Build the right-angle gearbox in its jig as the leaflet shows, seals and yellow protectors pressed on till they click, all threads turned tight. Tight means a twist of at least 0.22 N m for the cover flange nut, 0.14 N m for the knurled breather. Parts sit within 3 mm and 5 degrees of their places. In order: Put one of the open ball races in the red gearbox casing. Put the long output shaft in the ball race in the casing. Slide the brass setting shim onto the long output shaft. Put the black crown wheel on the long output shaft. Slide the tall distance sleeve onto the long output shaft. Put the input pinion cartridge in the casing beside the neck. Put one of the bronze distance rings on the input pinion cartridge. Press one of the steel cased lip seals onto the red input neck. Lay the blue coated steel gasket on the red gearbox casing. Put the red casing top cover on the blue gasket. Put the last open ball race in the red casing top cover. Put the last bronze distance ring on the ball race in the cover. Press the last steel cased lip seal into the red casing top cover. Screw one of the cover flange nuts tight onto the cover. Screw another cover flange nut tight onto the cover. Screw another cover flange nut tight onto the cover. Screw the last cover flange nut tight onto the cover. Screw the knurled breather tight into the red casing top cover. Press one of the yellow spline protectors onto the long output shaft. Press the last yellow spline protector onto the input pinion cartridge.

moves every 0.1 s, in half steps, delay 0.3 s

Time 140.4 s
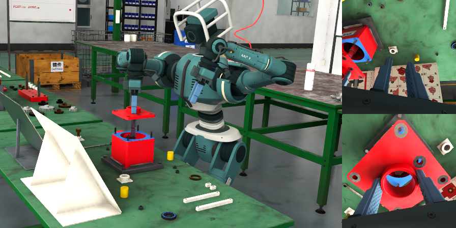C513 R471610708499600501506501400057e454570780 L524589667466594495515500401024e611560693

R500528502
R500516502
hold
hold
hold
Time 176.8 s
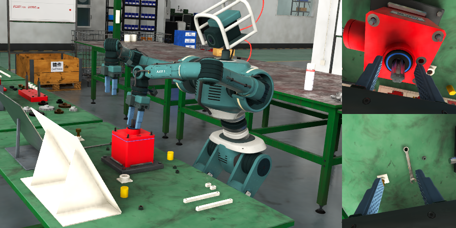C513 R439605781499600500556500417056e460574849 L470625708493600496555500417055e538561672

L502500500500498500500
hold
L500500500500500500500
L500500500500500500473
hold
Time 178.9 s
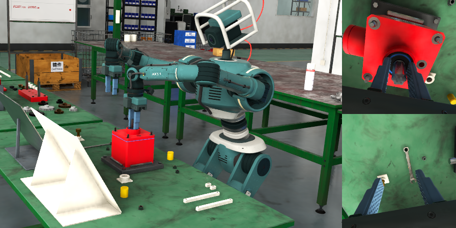C513 R439605781499600500556500417056e460574849 L470627708499600500556500417028e537562673

L500468500
L500434500
L508426500
L520446499
L551472496500496500500e537472475
L584492491500492500500e561476453
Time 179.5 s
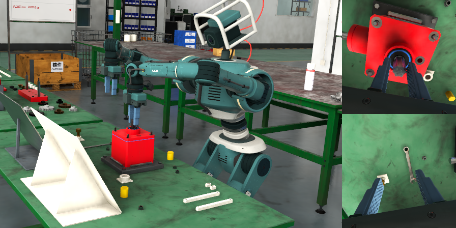C513 R439605781499600500556500417056e460574849 L470618708499600500556500417028e538558673

L607516483500492498500e574490440
L615540475500490498500e580504436
L611564466501490498500e580518438
L600578460501490498500
L585592458501490498500
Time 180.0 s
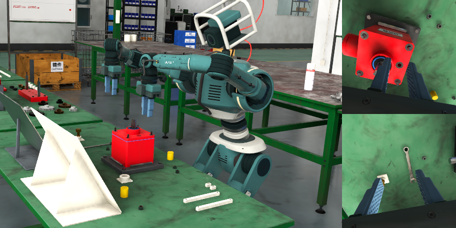C513 R439605781500600500556500417056e460574849 L489615705499600499559500420028e554554661

L571602459500490498500
L553602463500490498500
L540594468500492500500
L522570480500494500500e516530488
L510544491e500516498
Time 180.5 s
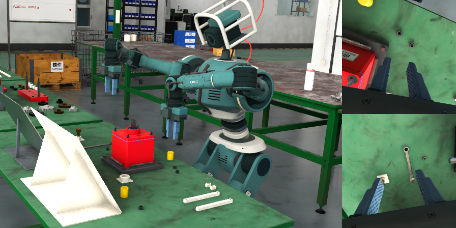C513 R439605781500600500556500417056e460573849 L512638696500600500567500425028e571566649

L501520498
hold
hold
hold
L500510498
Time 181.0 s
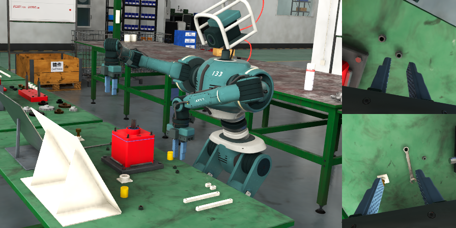C513 R439605781499600500556500417056e460574849 L517651692500600500569500428028e572570648

L497526497
L497546497
L497558495
L499552496
L500536498
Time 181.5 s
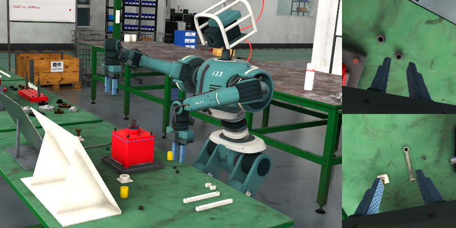C513 R439605781499600500556500417056e460574849 L516656692500600500569500428028e571573648

L500518500
hold
hold
L500500500
L500500500500500500472
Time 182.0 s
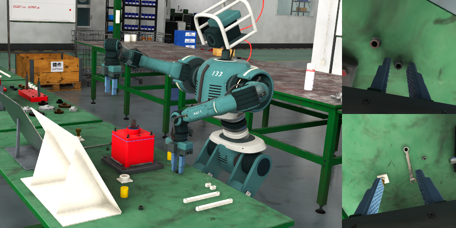C513 R439605781499600500556500417056e460574849 L516664691500600500569500428028e570578648

hold
hold
hold
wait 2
L500498500
L500488500
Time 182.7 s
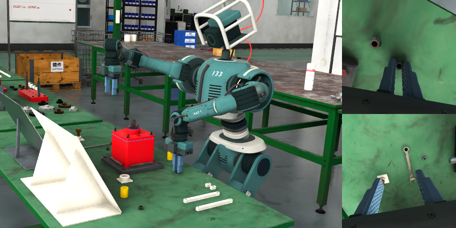C513 R439605781499600500556500417056e460574849 L516664691500600500569500428012e570578648

L498474500500496500500e502480501
L494450501500480500500
L490426500500462500500
L482404500500448500500
L471394501500440500500
L460392505500436498500e486444518
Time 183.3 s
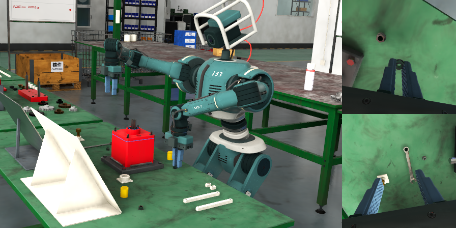C513 R439605781500600500556500417056e460574849 L515654691500600500579500438012e571572648

L452396513500436498500e473442525
L439406529500436500500e455446535
L429420539500436500500e442454542
L427444548500442500500e433464548
L433468548500450500500e437476547
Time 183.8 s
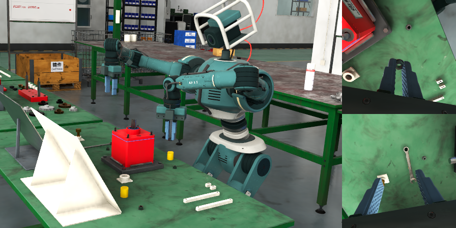C513 R439605781499600500556500417056e460574849 L504627694500600500600500491012e566558653

L453492538500464502500
L472506523500476502500
L488510509
hold
L500500500500500500500
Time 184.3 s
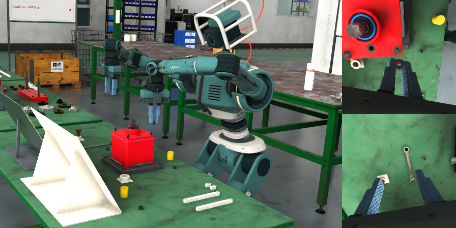C513 R439605781499600500556500417056e460574849 L489620704500600500595500531012e552553663

hold
L500502500
L500514498
L499528496
L499534496
L498534499
L500530500
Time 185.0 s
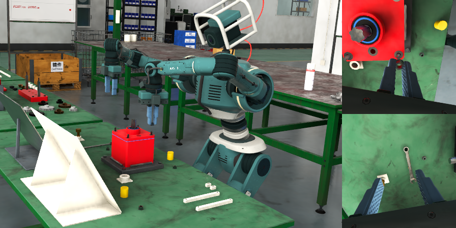C513 R439605781499600500556500417056e460574849 L489622704500600500595500532012e551555663

L500522500500508502500
L500512500500546502500
L498504499500588500500e499512496
L498504499500610500500
L498504499499616502500
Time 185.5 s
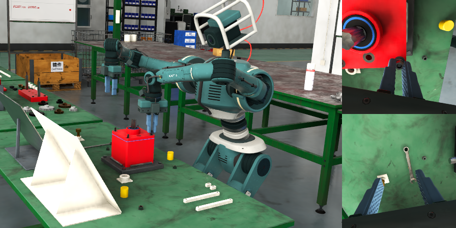C513 R439605781499600500556500417056e460574849 L488629704500600500596500527012e550559662

L498504499500616502500e499516494
L498504499500616500500
L498504500500616500500
L498504500500616502500e499514496
L498504500500616502500
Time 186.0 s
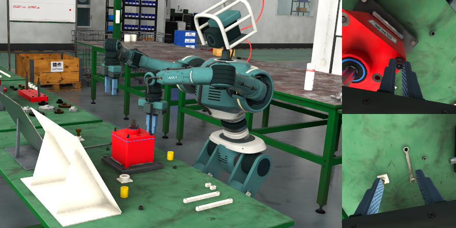C513 R439605781499600500556500417056e460574849 L488629704500600500575500434012e550562661

L498504500500616502500
L498504500500618502500e499514496
L498504500500618502500
L498504500500616502500
L500504500500616502500e500510498
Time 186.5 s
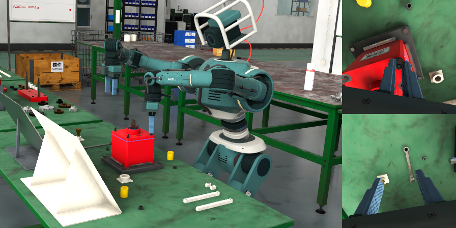C513 R439605781499600500556500417056e460574849 L488629704500600500491500400012e549566660

L500502500500616502500
L500502500500616502500
L500502500500616502500
L500502500500616502500e500510498
L500502500500616502500
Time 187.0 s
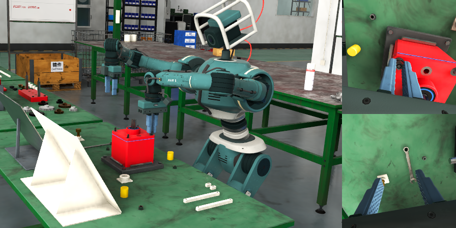C513 R439605781499600500556500417056e460574849 L488629704500600500405500467012e549569659

L500502500500616502500e501506498
L500502498500616502500
L500502498500616502500
L500502498500614502500e501508498
L500502498500616502500
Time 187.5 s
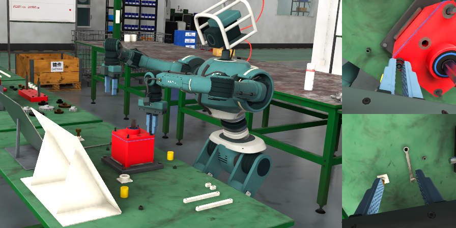C513 R439605781499600500556500417056e460573849 L489629704500600500425500566012e549572659

L500502498500616502500
L500502498500608502500e501508498
L500502498500568502500
hold
L500502498500504500500
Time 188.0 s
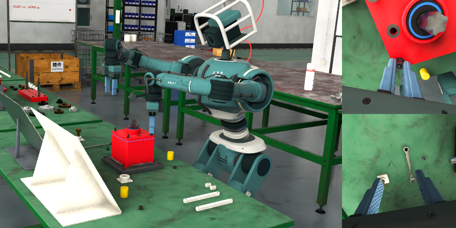C513 R439605781499600500556500417056e460574849 L489630704500600500519500598012e549574658

hold
hold
L500502498500498500510
L500502498500498500508
hold
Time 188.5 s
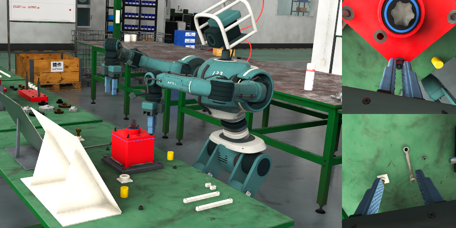C513 R439605781499600500556500417056e460574849 L489630704500600500539500592012e549574658

hold
L500500502500492500500
L499498502500452500500
L499498502500408500500e499492502
L498498500500386500500
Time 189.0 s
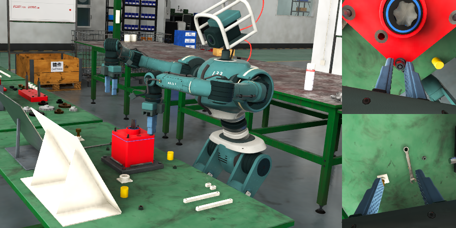C513 R439605781499600500556500417056e460574849 L489630703500600500538500593020e549574658

L500498500500380500500e500488502
L500498500500380500500
L500500500500380500500
L500502500500380500500e500488502
L500500500500380500500
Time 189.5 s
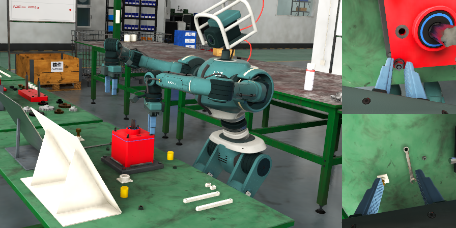C513 R439605781499600500556500417056e460574849 L488629704499600500453500588020e549572658

L500498500502380500500
L500500500502380500500e500490502
L500500498500380498500
L500500500500380498500
L500500500500380500500e501484504
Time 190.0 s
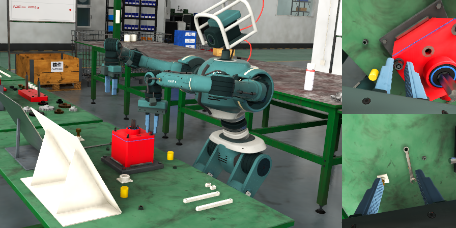C513 R439605781499600500556500417056e460574849 L488629704499600500401499511020e549570659

L500500500500378500500
L500500502500380500500
L500500500502380500500e502488501
L500500500502380500500
L500500500500380500500
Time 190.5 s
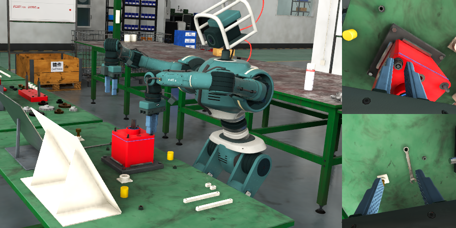C513 R439605781499600500556500417056e460574849 L488629704500600500455500411020e549566660

L500500500500380500500e501486504
L500500500500380500500
L500500500502380500500e501480506
L500500500502380500500
L500500500500380500500
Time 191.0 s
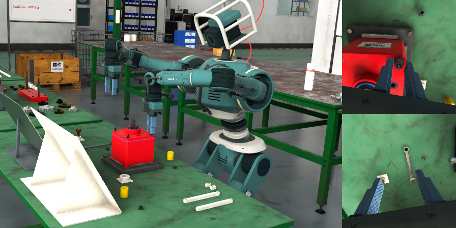C513 R439605781499600500556500417056e460574849 L488629704499600500549500413020e550564660

L500500500500388498500e500482508
L500500500500428500500
L500500500500472500500
hold
hold
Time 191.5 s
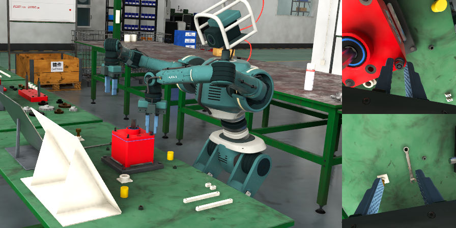C513 R439606781499600500556500417056e460574849 L488630704500600500600500508020e550558662

L500500500500502500480
hold
hold
hold
L498500500500508500500
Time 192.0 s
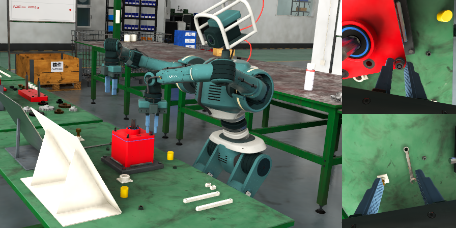C513 R439605781499600500556500417056e460574849 L488630704500600500599500513013e550558662

L498500500500548500500
L498500500500592502500
L500500500500616502500e501516494
L500500500500620502500
L500500500500620500500e501514494
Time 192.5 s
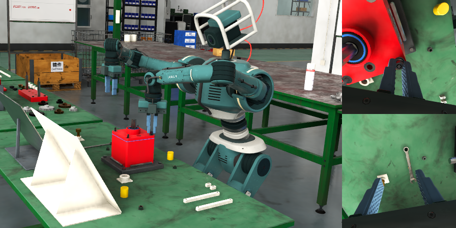C513 R439605781499600500556500417056e460574849 L488630704500600500598500480012e550560661

L500500500500620500500
L500500500500620502500e499514496
L500500500500620500500
L500500500500622500500e499514496
L500500500500620502500
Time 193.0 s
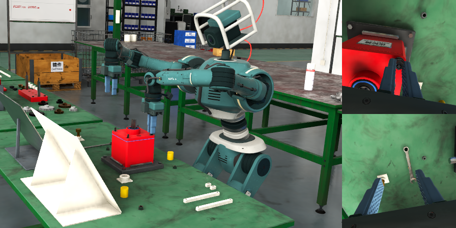C513 R439605781499600500556500417056e460574849 L488630704500600500528500404012e550564660

L500500500500620500500e500508498
L500500498500620500500
L500500498500620502500
L500500498500618502500e500510498
L500500498500620500500
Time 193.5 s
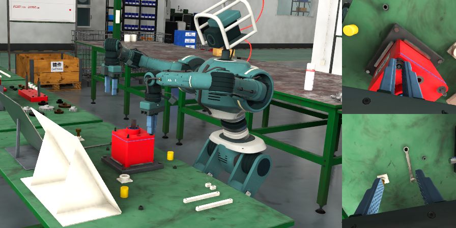C513 R439605781499600500556500417056e460574849 L488630704500600500427500432012e549568659

L500500498498620500500
L500500498500620502500e500508498
L500500498500620502500
L500500498499620502500
L498500499499620502500e501508498
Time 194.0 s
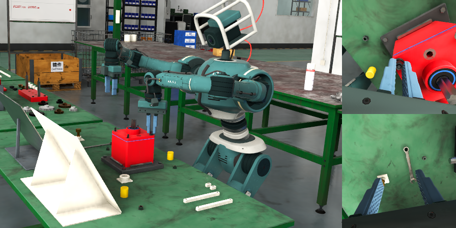C513 R439605781499600500556500417056e460574849 L488630704500600501405500533012e549571659

L498500499500620502500
L498500499500620502500e498506500
L498500499500620502500
L498500499500612502500e503502497
L498500499500572502500
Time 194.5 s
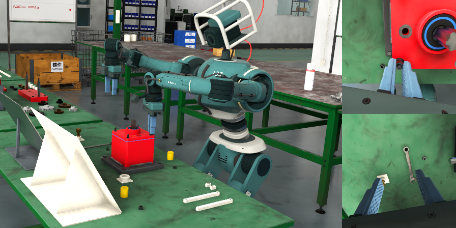C513 R439605781499600500556500417056e460574849 L489630704500600500486500599012e549573658

hold
hold
hold
L498500500500500502510
L498500500500500502508
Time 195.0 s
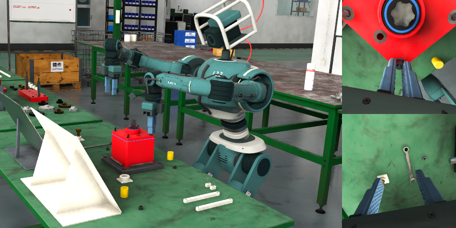C513 R439605781499600500556500417056e460574849 L489630704500600500539500592012e549574658

hold
L500500500
L500500500500472500500
L500500500500426500500
L500500500500394498500
L500500500500382500500e499492502
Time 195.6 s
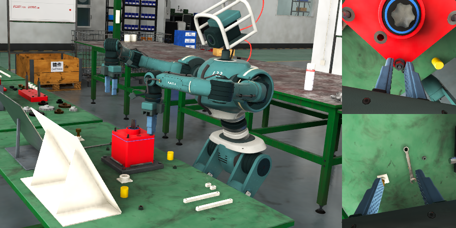C513 R439605781499600500556500417056e460574849 L488630704499600500537500593020e549574658

L500500500500380500500
L500500500500380500500e500488502
L500500500502380500500
L500500500500380500500
L502500500500380500500e500488502
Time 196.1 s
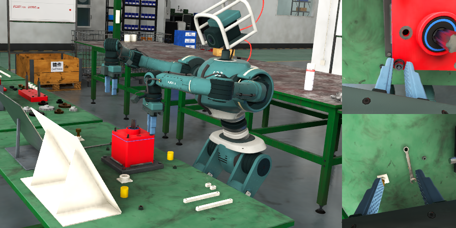C513 R439605781499600500556500417056e460574849 L488630704499600500444500583020e549572659

L500500500500380500500
L500500500502380500500
L500500500502380500500e499486504
L500500500500380498500
L500498500500380498500
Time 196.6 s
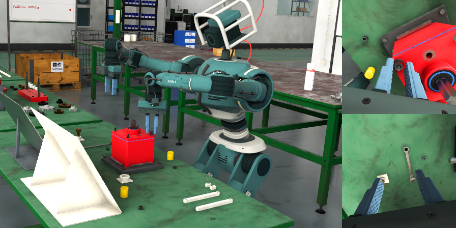C513 R439605781499600500556500417056e460573849 L488630704499600500401499489020e549570659

L500500502500378500500
L500500500500378500500e501484504
L500500500500380500500
L500500500500380500500
L500502500502380500500e501486504
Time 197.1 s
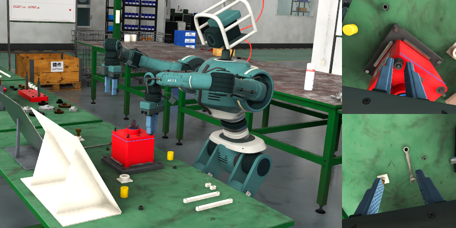C513 R439605781499600500556500417056e460574849 L488630704500600500465500406020e549566660

L500500500502380500500
L500498500500380500500
L500500502500380500500e501482506
L500500500500380500500
L500500500500380500500
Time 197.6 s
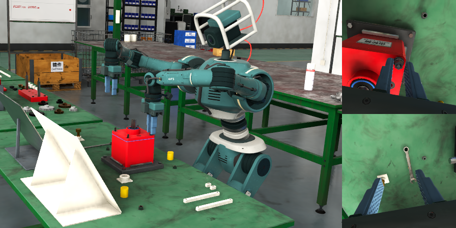C513 R439605781499600500556500417056e460574849 L488630704500600500567500426020e550563661

L500500500500406500500
L500500500500452500500
hold
hold
L500500500500500500480
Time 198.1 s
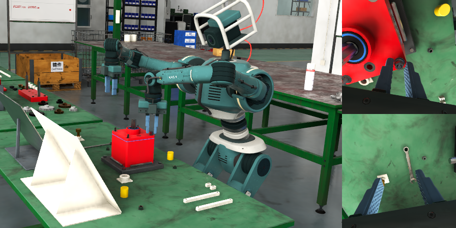C513 R439605781499600500556500417056e460574849 L488630704499600500599501511020e550560662

Le500494502
hold
hold
hold
hold
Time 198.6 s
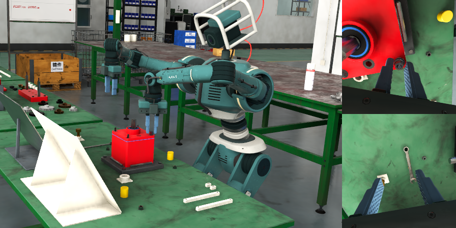C513 R439605781499600500556500417056e460574849 L488630704499600500599501513020e550559662

hold
hold
L500500498500508500500
L500500498500550500500
L500500500500592500500e501514494
L500500500500614500500
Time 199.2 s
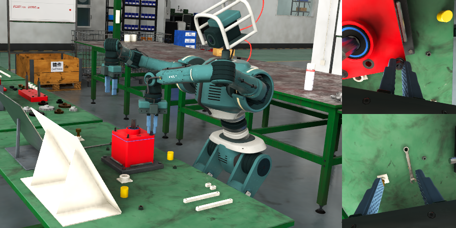C513 R439605781499600500556500417056e460574849 L488630704500600500599500513012e550559662

L500500500500620500500e499512496
L500500500500622500500
L500500500500620500500
L500500498500620500500e501516494
L500500500500620500500
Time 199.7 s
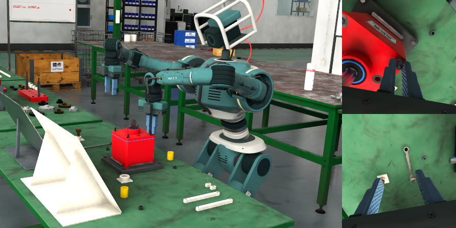C513 R439605781499600500556500417056e460574849 L488630704500600500573500432012e550563661

L500500498500620502500e501512496
L500500500500620502500
L500500500500620500500
L500500498500620500500e500510498
L500500498500620500500
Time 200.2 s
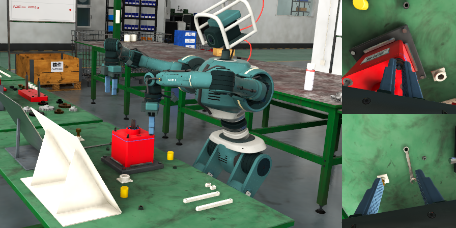C513 R439605781499600500556500417056e460574849 L488630704499600500474500404012e549567659

L500500498500620500500
L500500498500620502500e500508498
L500500498500622502500
L500500498500620502500
L500500498500620502500e498508500
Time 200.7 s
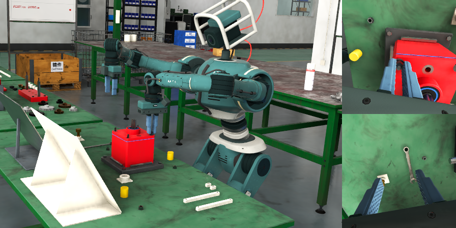C513 R439605781499600500556500417056e460574849 L488630704500600500402500479012e549570659

L500500498500620502500
L500500498499620502500
L500500498500620502500e498504500
L500500498500620502500
L500500498500620502500
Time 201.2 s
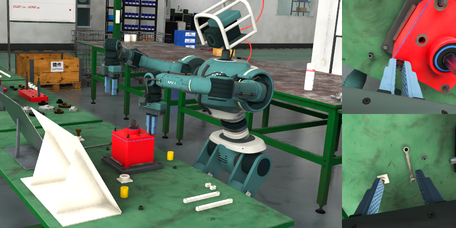C513 R439606781499600500556500417056e460574849 L488630704500600500429500570012e549572659

L500500498500612502500e498508500
L500500498500572502500
hold
L500500498500504500500
hold
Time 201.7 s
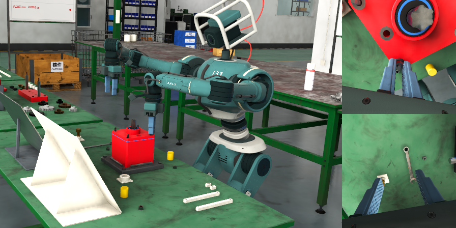C513 R439605781499600500556500417056e460574849 L488630704500600500534500594012e549575658

hold
L500500498500498500510
L500500498500498500508
hold
L500500502500500500500
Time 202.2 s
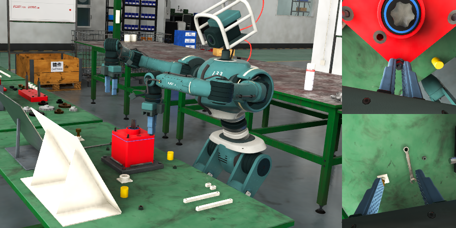C513 R439605781499600500556500417056e460574849 L488630704500600500539500592012e549575658

L500500502500492500500
L500500502500452500500
L500500500500408500500e499492502
L500500500500384500500
L500500500500380500500
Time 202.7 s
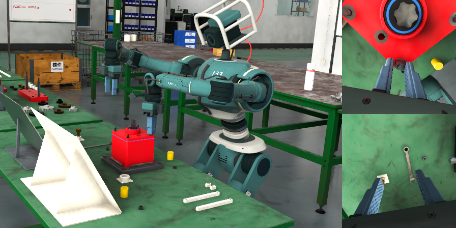C513 R439605781499600500556500417056e460574849 L488630704500600500525500597020e549575658

L500500500500380500500e500488502
L500500500500380500500
L500500500500380500500
L500500500502380500500e500490502
L500500500502380500500
